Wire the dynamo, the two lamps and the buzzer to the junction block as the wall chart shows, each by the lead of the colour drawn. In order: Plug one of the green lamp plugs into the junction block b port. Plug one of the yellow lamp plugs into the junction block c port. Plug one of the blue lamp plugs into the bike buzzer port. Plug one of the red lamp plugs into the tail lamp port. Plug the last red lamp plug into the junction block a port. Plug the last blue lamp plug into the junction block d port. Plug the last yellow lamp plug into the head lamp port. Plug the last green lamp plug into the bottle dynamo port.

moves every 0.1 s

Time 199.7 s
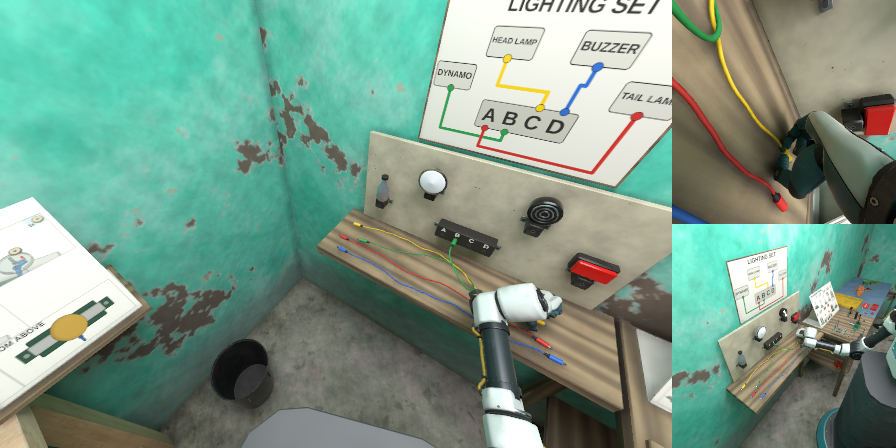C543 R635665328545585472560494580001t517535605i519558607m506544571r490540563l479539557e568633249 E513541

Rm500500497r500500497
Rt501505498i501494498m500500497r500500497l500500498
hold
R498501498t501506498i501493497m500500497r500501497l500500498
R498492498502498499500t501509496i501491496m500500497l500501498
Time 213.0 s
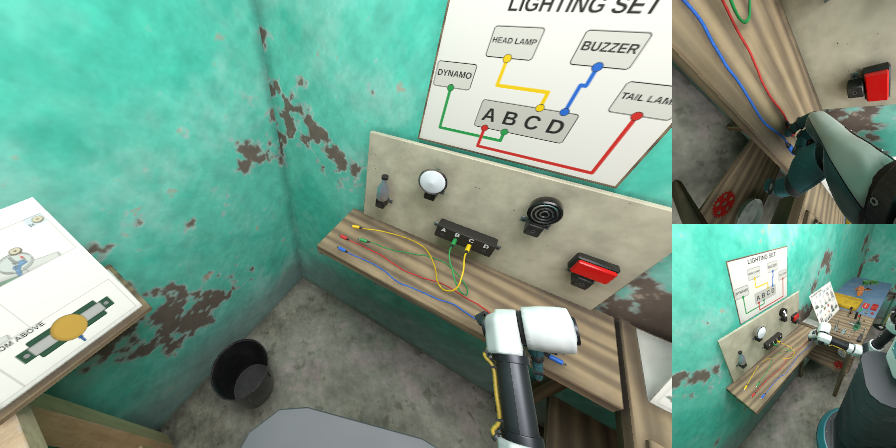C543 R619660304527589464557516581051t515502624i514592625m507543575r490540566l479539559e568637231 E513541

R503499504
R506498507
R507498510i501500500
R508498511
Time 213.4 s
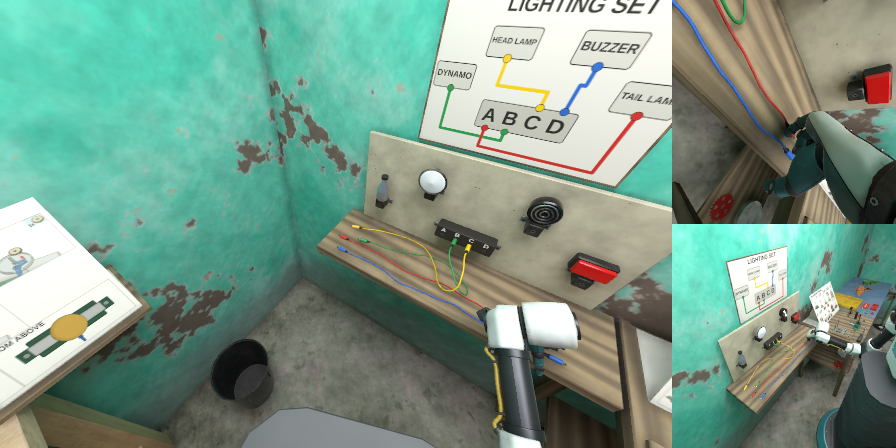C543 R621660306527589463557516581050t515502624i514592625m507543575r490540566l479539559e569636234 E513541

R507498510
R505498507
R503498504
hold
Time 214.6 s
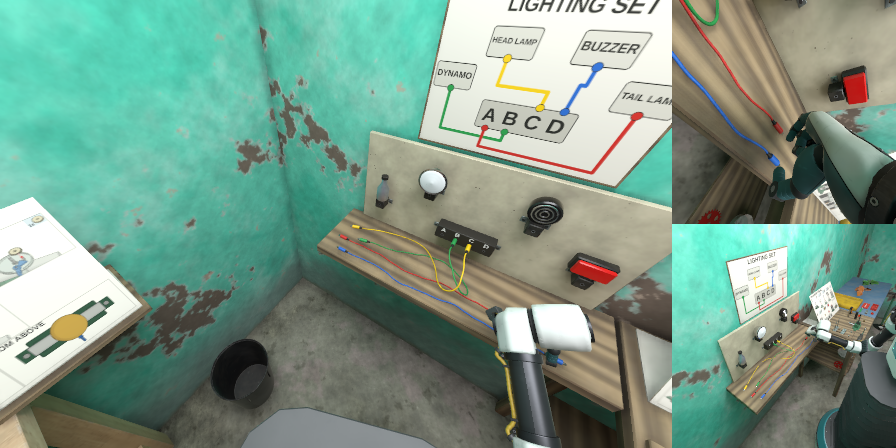C543 R627655307534590472558504582024t516518607i517572608m507543575r490540566l479539559e574635229 E513541

R509498491506500496500t502511500i501495500
R507499492505500496500t501505500i500500499
R504499495503500497500t500500499i501496498m500500498r500500499l500500499
Ri500497500m500501500r500500501l501500500
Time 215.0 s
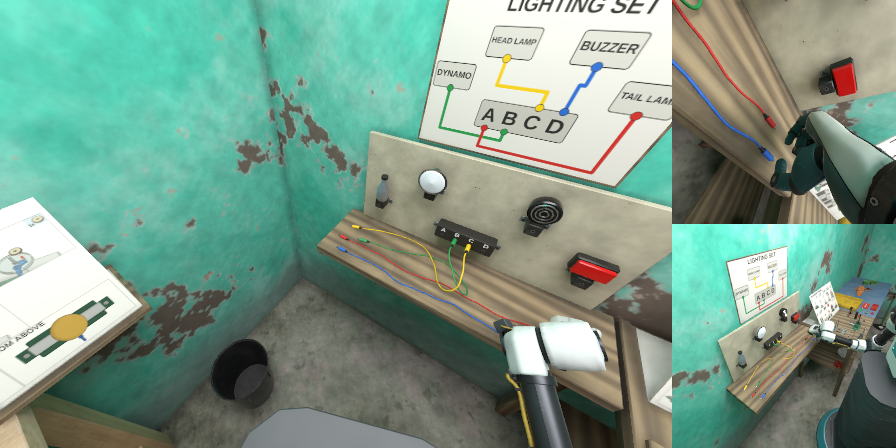C543 R630655305538590478557495582013t517527606i518566607m507543574r490540566l478539559e577635222 E513541

Rt500501500i500498501
Rt500502500m500500501l500500501
R499500500t501508498i502492497m500500498r500501498l500501499
R499507500t500502499i500497499m499500500r500500499l500501500
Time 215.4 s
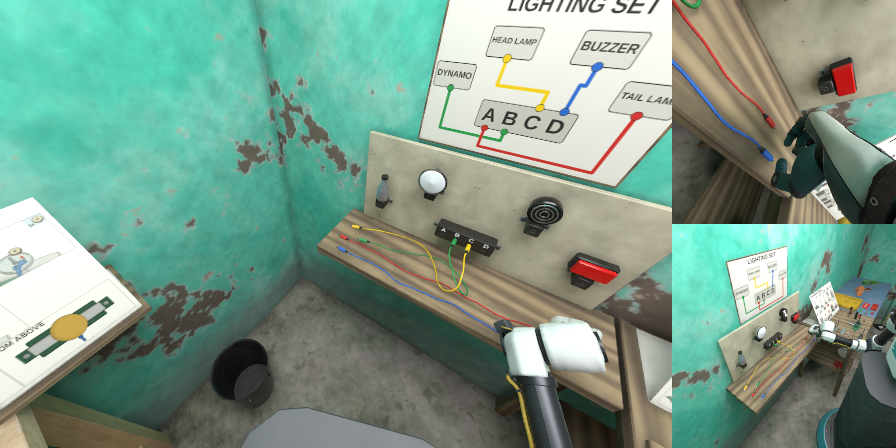C543 R631655304538590478558495582009t517529606i518562607m507544574r490540566l479539559e577635222 E513541

R500514500t500500501i499502501m500500501
R500519500i499505502m500500501r500500501l500500501
R500520500
R499516500
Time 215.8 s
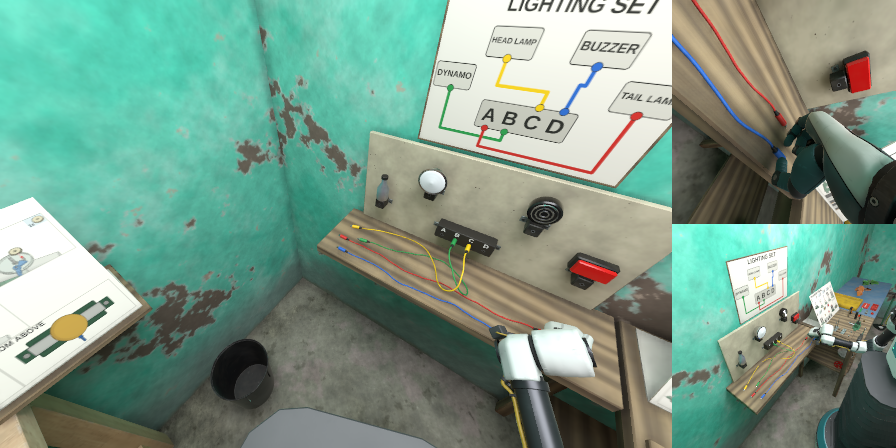C543 R631662304538590478558495582009t517530606i518564608m506544574r490540566l479540559e575635221 E513541

R499511500
R499505500
hold
hold
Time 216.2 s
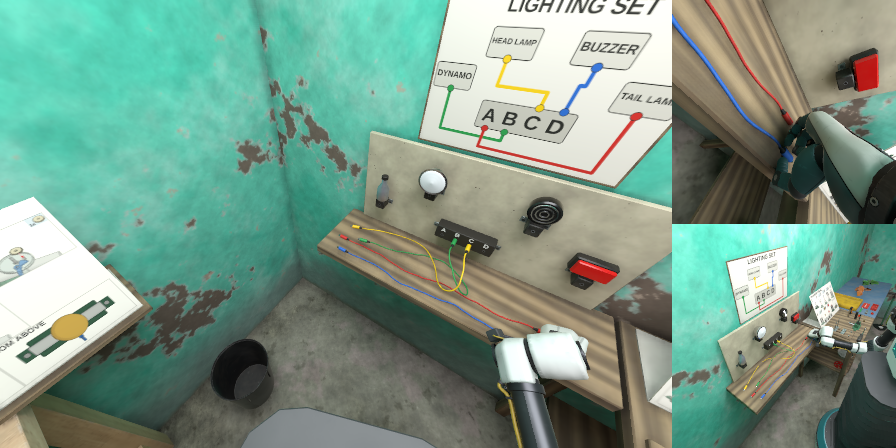C543 R631666305538590479557495582009t517530606i518565608m506544574r490540566l479540560e574636221 E513541

Rt501504501i500495500
hold
Ri501495500
Rt501502500i500495500
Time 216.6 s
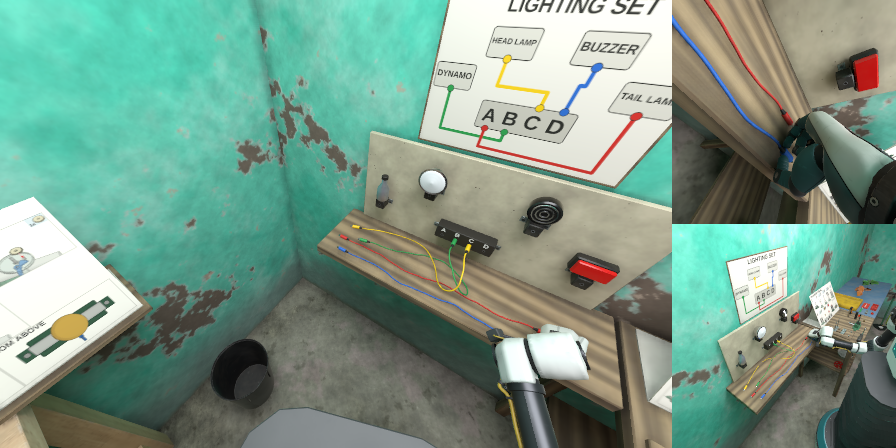C543 R631666305538590479557495582004t516533606i518561608m506544574r490540566l479540560e574636221 E513541

Rt501502500
Rt501498500i500496500
Rt501499500i500499500
Rt501502499i500498499m500500498r500500498l500500499
Rt501505498i501496498m500500497r500500497l501500497
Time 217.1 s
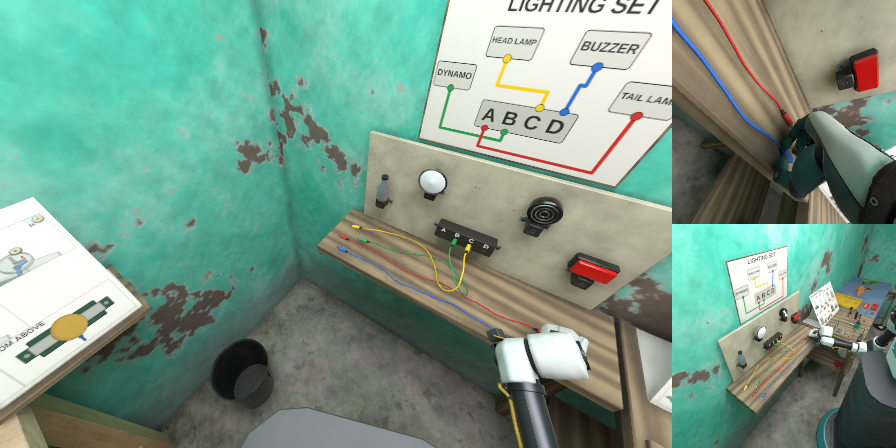C543 R631666305538590479557495582002t517533605i518558607m506544574r490540566l479540559e574636221 E513541

Rm500500497
Rt501504499i501495499m500500497r500500497l501500497
Rm500500497r500500497
Rt501504499m500500497r500500497l500500498
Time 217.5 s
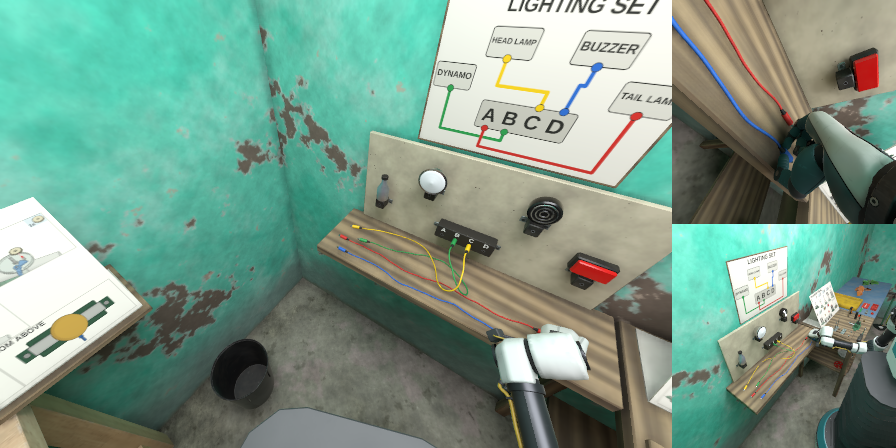C543 R631666305539590479557495582001t517535605i519557607m506544569r490540562l479540556e574636221 E513541

Rt501505498i501494498m500500497r500500497l500500498
hold
R498496499500499500500t501508497i501492497m500500497r500501497l500501498
R497486500499497498500t501509496i501491496m500500497l500501498
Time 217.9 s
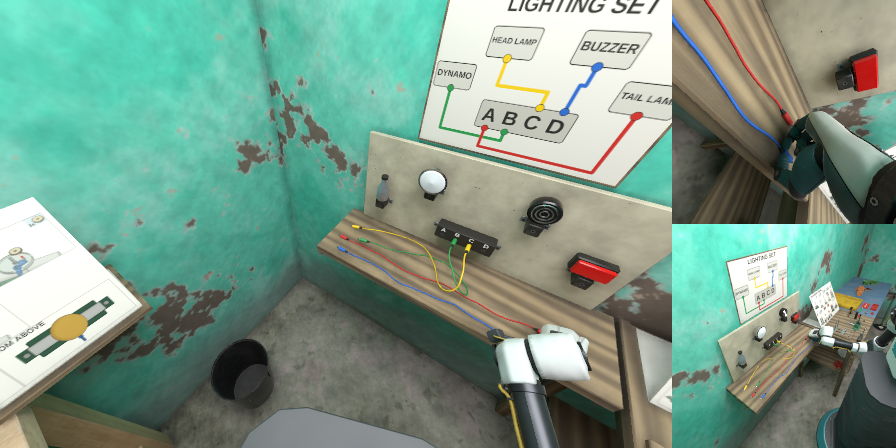C543 R631665304539590479557495582001t517535606i519557608m507544565r491541558l479540553e574636220 E513541

R495472503497492493500l500501498
R492462506494485488500t501506498i501494497m500501498r499501499
R489457509491480485500t501504498i501495498r499501499l500501499
R486457513488479484500
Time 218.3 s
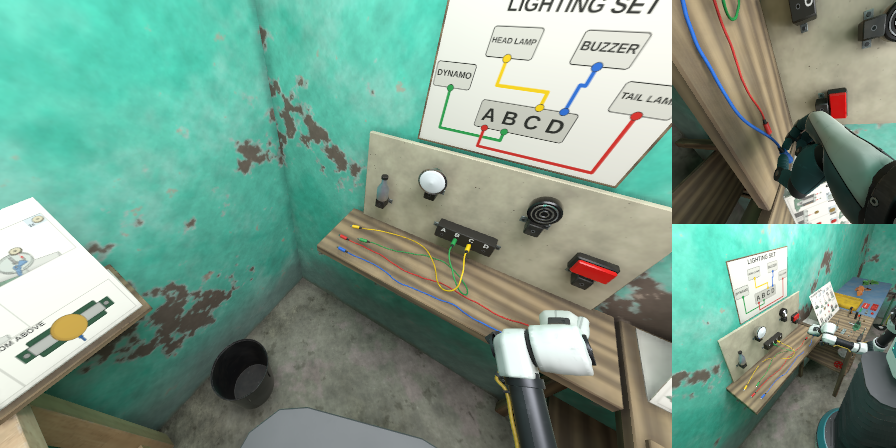C543 R628649308558579482535495593002t517534606i518557608m507545563r490542557l478542551e572636222 E513541

R484458516484480485500r500502499
R484460518481482486500
R484462520479482488500
R483465521477483490500
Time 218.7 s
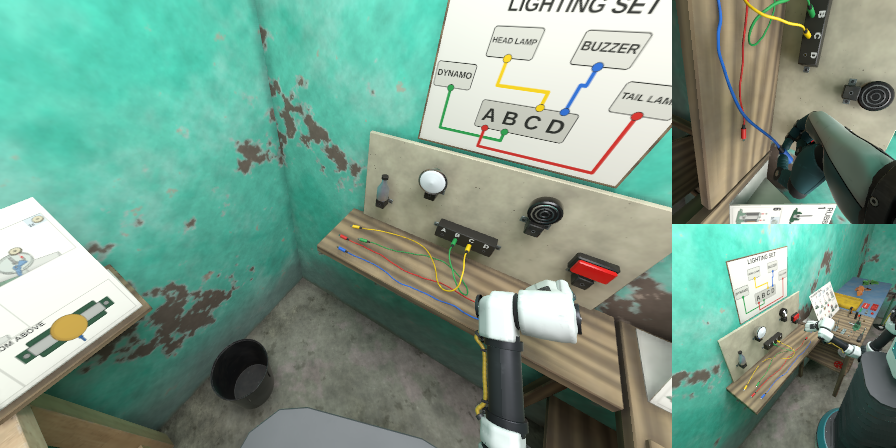C543 R623634314575563481513514598002t517534606i519557608m507545563r490543556l478542551e562637237 E513541

R483468522476484492500
R484472524475485494500
R485475525474485496500
R486477526474485497500
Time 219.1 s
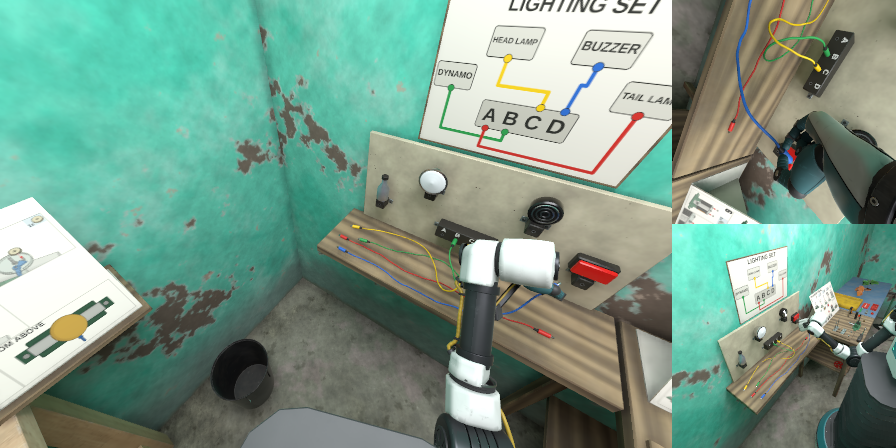C543 R617621325586547479492552585002t517534606i519557608m507545563r490543556l478542551e553631259 E513541

R488480527474485499500
R491484528474486501500t500505498i501495497
R496488529474486502500t500506497i501494496
R499491529474486503500t500507497i501493496
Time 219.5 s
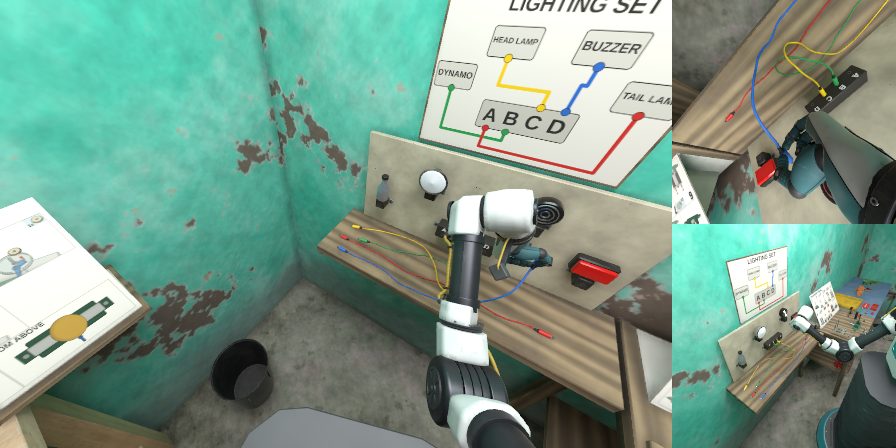C543 R615615338590540481476580556002t517534606i518557608m507545563r490543556l478542551e552619277 E513541

R503494526476487504500t501508496i502492495
R505495521480488504500t501509496i502491495
R507497517485490504500t501510495i502490494
R507497514491494503500
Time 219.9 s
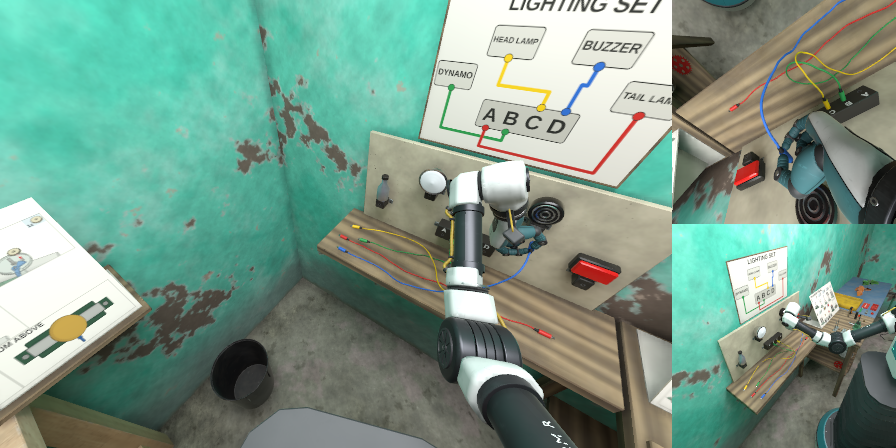C543 R617614347590540484465590527001t517534606i519557608m507545563r490543556l478542551e557607287 E513541

R505498510
R501498504499499500500
R499498500t501507497i501493496
Rt501504498i501495497
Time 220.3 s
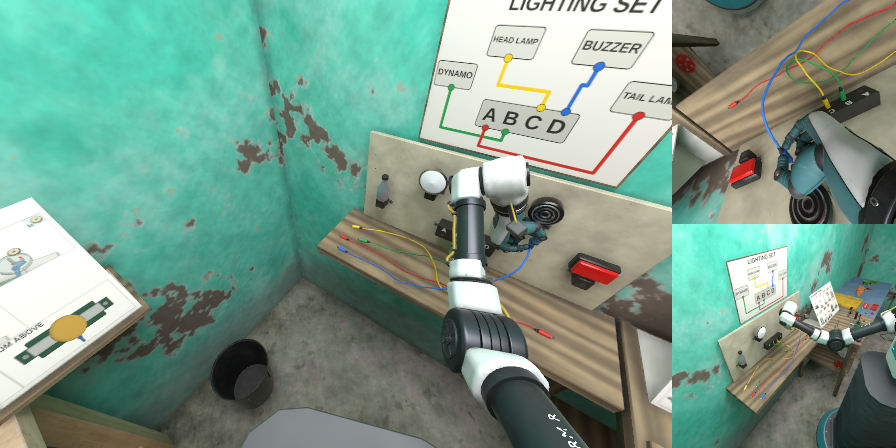C543 R618614349590540484464590525001t517534606i519557608m507545563r490543556l478542551e558604290 E513541

hold
hold
hold
R501498502500499501500
R502497504499498501500
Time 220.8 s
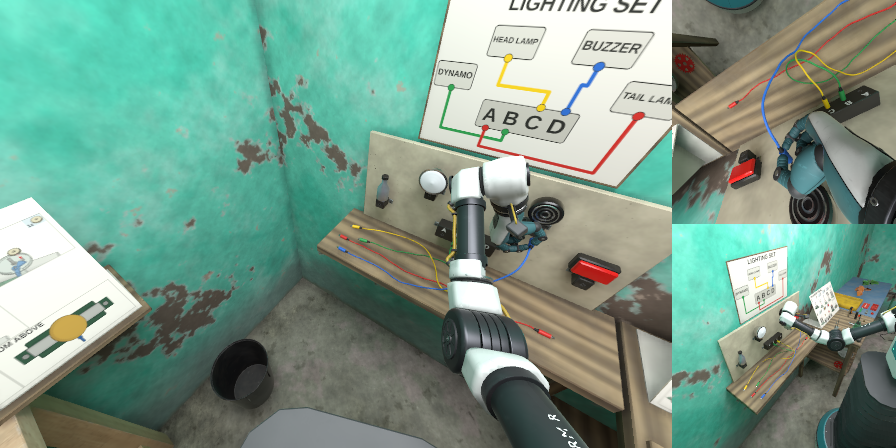C543 R619614349590541485463590525002t518534606i519557608m507545563r490543556l478542551e559604290 E513541

R503497505499497501500
R503498505499497501500
R503497504499498501500
R501498503
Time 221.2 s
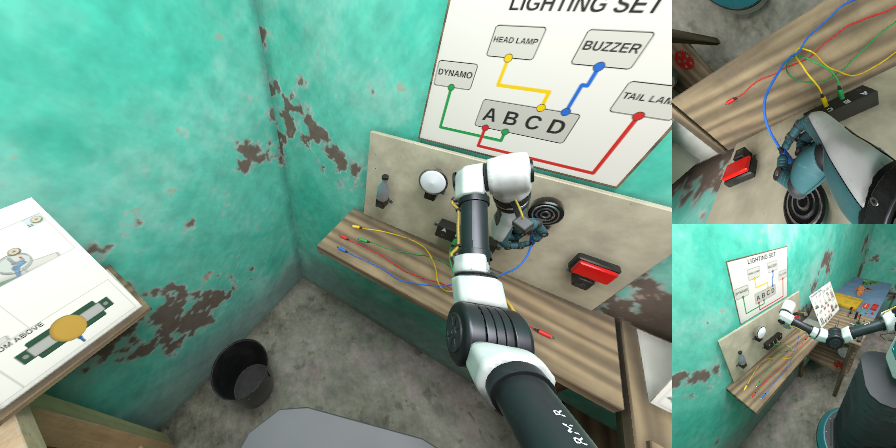C543 R620614352590542487461590522002t518534606i519557608m507545563r490543556l478542551e560601291 E513541

R501498503
R501498503
R501498502
R500498502
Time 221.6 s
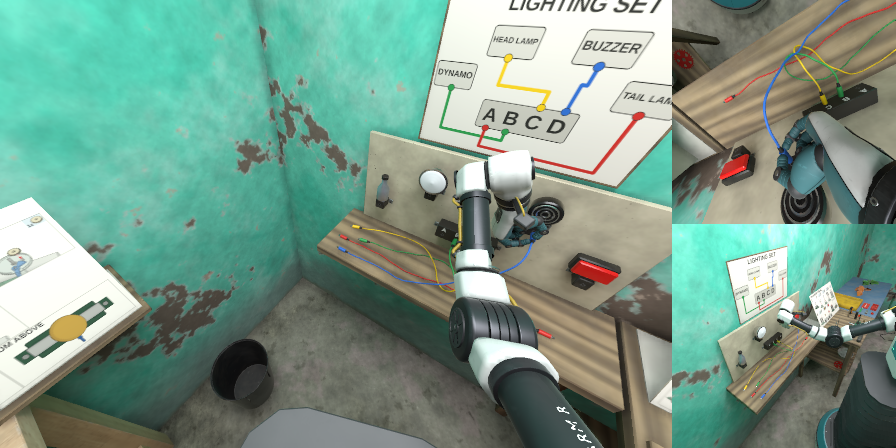C543 R621614353590542487461589522002t518534606i519557608m507545563r490543556l478542551e561600292 E513541

R500498501
R500498501
R500498501
R500498501t499505498
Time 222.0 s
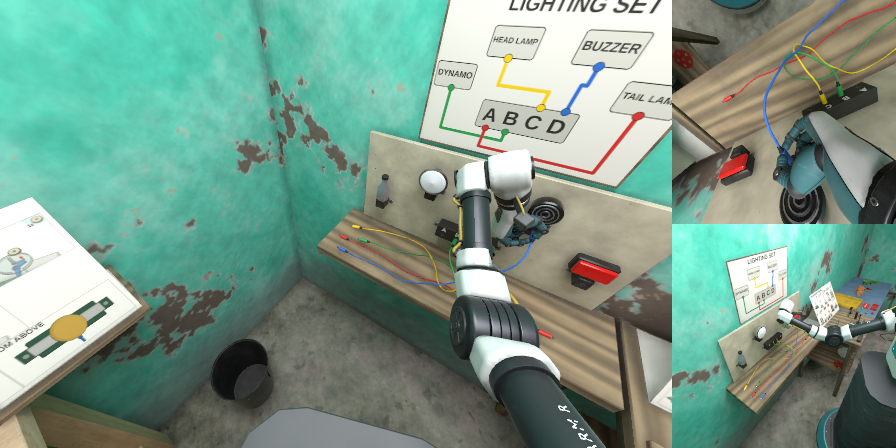C543 R622614354590542487461589522002t518534606i519556608m507545563r490543556l478542551e561599293 E513541

Rt499506498i501494497
Rt499507497i501493496
Rt499508496i501492495
Rt500509496i502491495
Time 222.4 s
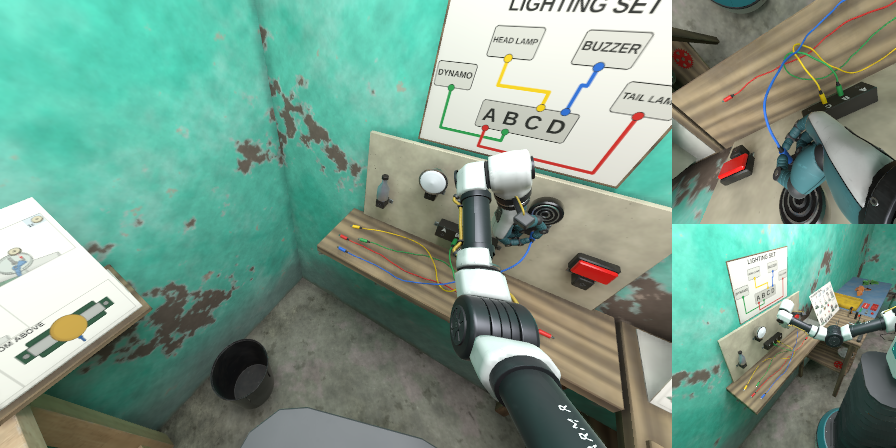C543 R622614354590542487461589522002t518534606i519556607m507545563r490543556l478542551e561599293 E513541

Rt500512494i502488493
Rt501519489i504483488m500500501
R500498500t501521487i501482487
R500499501t502522487i501482487m500501500
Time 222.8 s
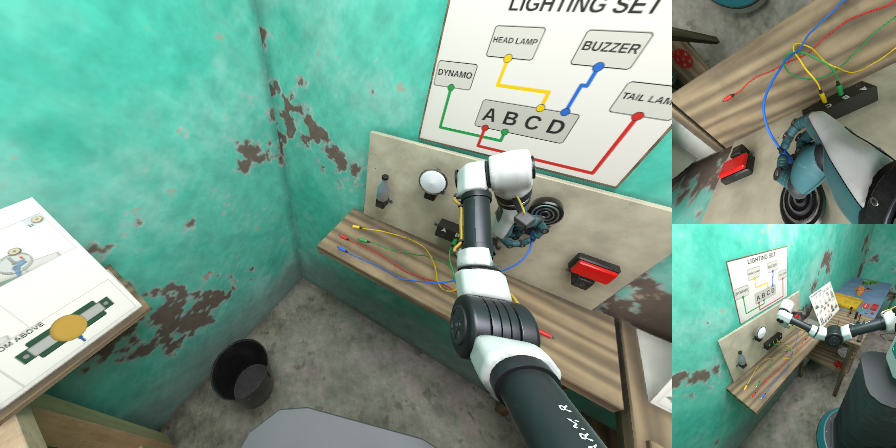C543 R622614354590542487461589522001t517534606i520556608m506545564r490543556l478542551e561599293 E513541

R501497503i503481486m500500499
R501496504
R502496506
R503496507
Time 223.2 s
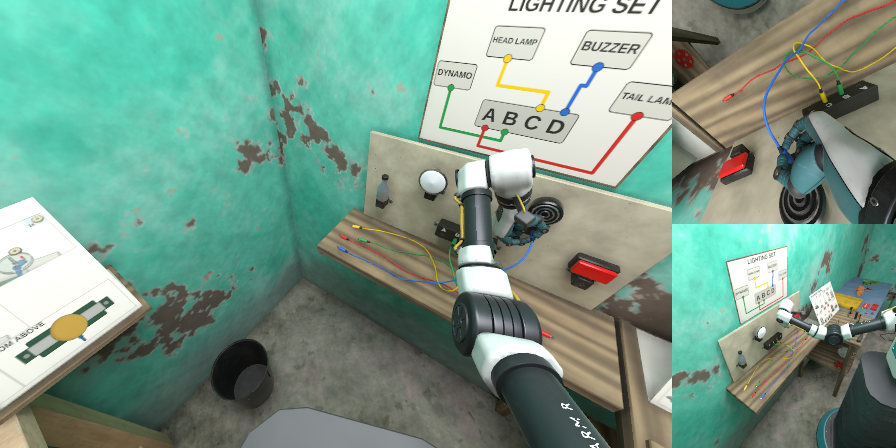C543 R623614355590542487461590521000t518535606i519556608m507545563r490543556l478542551e562597294 E513541

R503495507
R504495508
R504495508
hold
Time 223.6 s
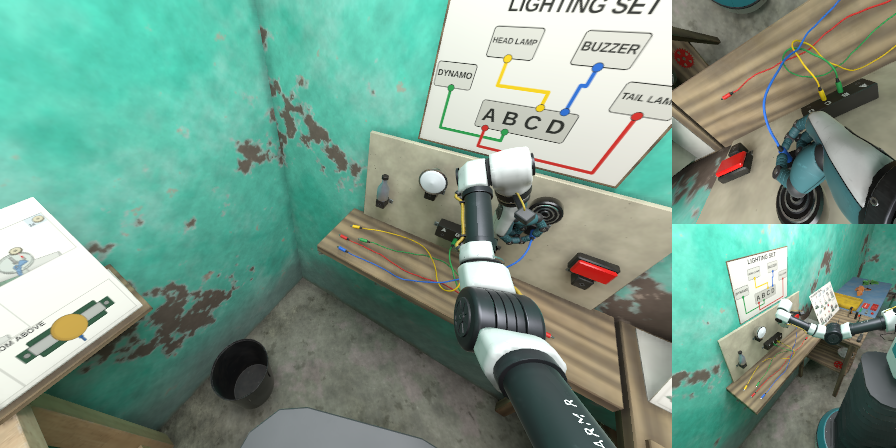C543 R623614357590542486461590521000t520536606i519556608m507545563r490543556l478542551e563595295 E513541

R503495506
R503495506
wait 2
R501496504
R500497501
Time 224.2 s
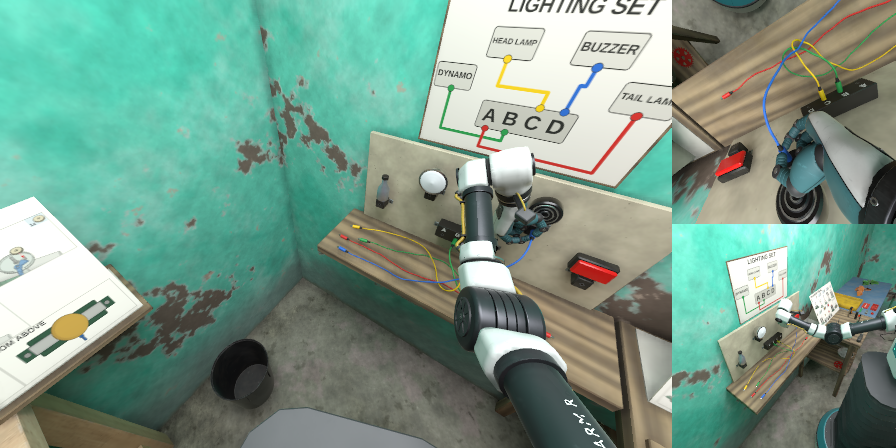C543 R624614357590542487461590521000t520536606i519557608m507545563r490543556l478542551e563595295 E513541

R499498499
R498499497
hold
R498499498
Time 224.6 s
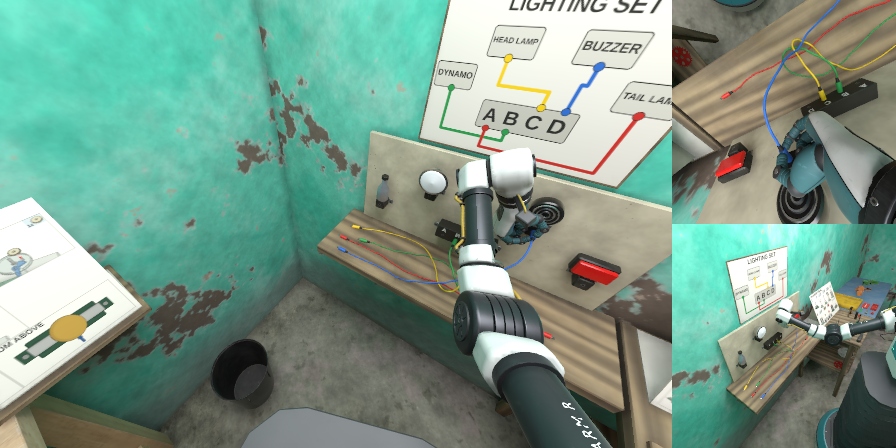C543 R623614355590542487461589522000t519536606i519557608m507545563r490543556l478542551e562597293 E513541

hold
Rt501517489i503483488
Rt501512493i502488492
Rt500504498i500495498
R499499499t500499500i499501500
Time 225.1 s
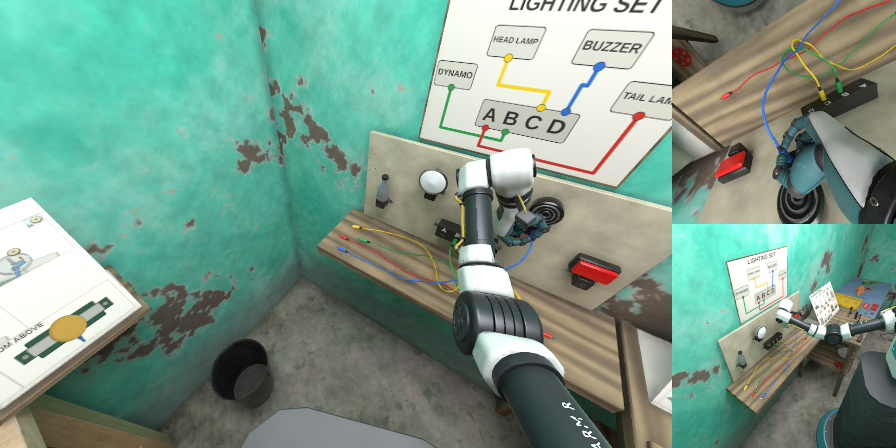C543 R623614355590542487461589522001t519535606i520556608m507545563r490543556l478542551e562597293 E513541

R499499500t500497500i498503500
Rt500495500i499505500
R501498501t499493501i498509499m500499505r500498503l501498502
Rt499495500i499506499m500499506r500499503l501497503
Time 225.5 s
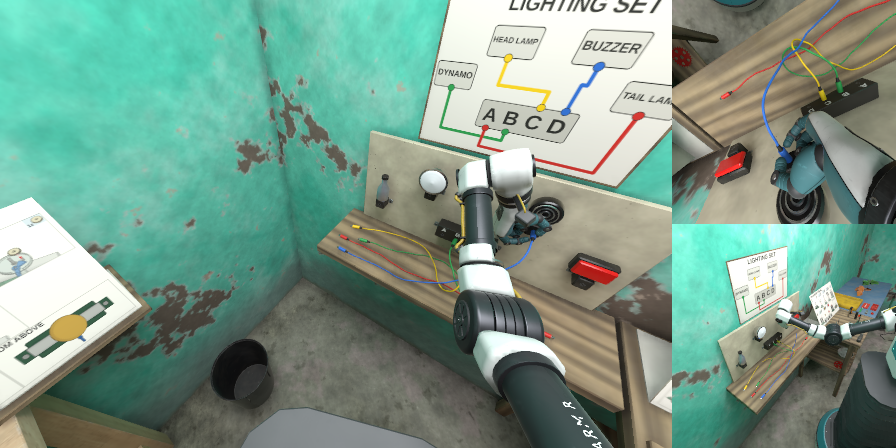C543 R623614356590542487461589521011t518528607i518564608m507544565r490542558l479540552e562597294 E513541

Rt499500500i500502500m500500506r500498506l500498505
R498498498m500500506r500499504
R494497497m500500505l500500503
R491495497m500500504r500500502
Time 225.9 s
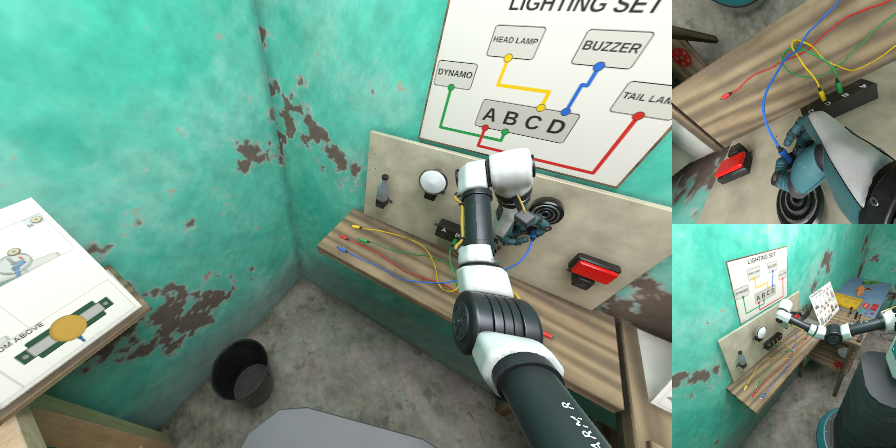C543 R623614356590542487461589522010t518529607i518564608m507544572r490541562l478539557e562597293 E513541

R486493497r500500502l501500502
R482492496r500500502
R480491496r500500502l500500502
R482491496
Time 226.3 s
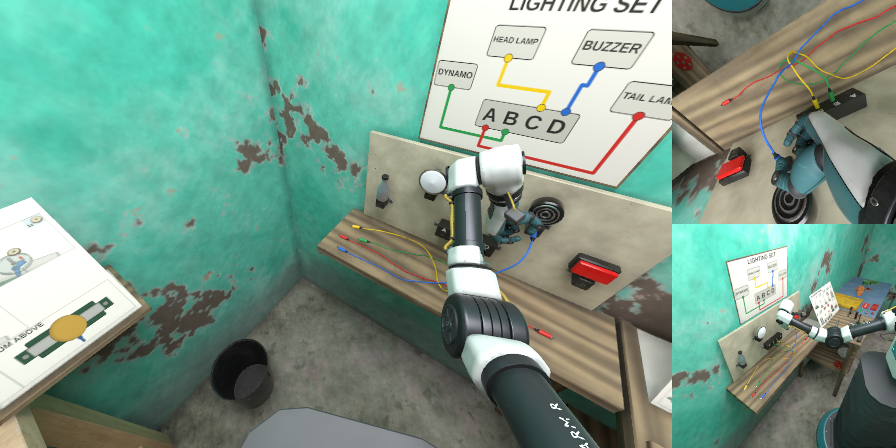C543 R616611354590542488461589522010t518530607i518564608m507544574r490541565l479539559e558599293 E513541

R488494497r500499501l500500501
hold
hold
hold
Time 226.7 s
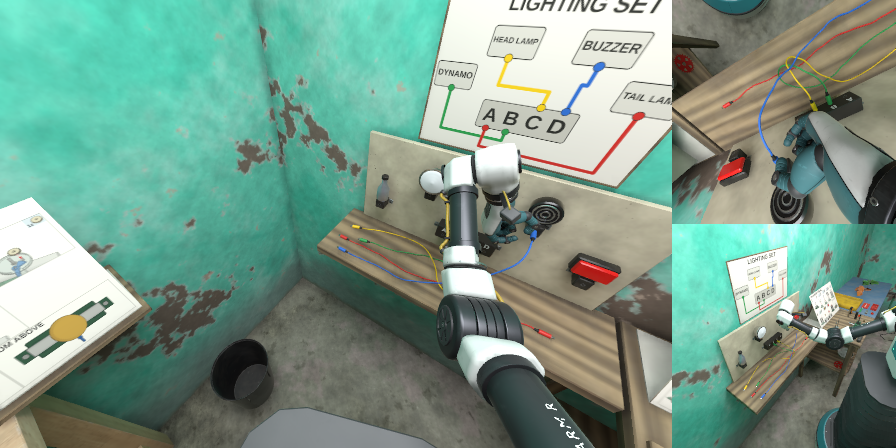C543 R614611354590542487461589522010t518530607i518564608m507544574r490540566l478539560e556599293 E513541

R499500493504504499500
R499501486510508499500
R500501478515513500500
R501499473518516500500
